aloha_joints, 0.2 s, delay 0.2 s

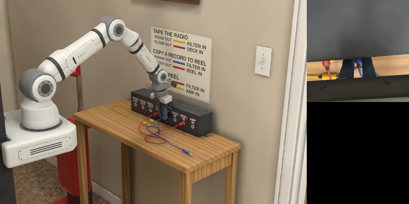R joints -6 59 81 0 31 0, 725 73 51, 17 2 -99, 10 -99 0, 12. Torso joints 584. Camera -571 -1616 879, 56 76 -33, 81 -59 0
[-0.109, 1.028, 1.409, 0.001, 0.533, 0.008, 0.11, 0.584]

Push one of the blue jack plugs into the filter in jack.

[-0.110, 1.024, 1.417, 0.003, 0.516, 0.007, 0.30, 0.584]
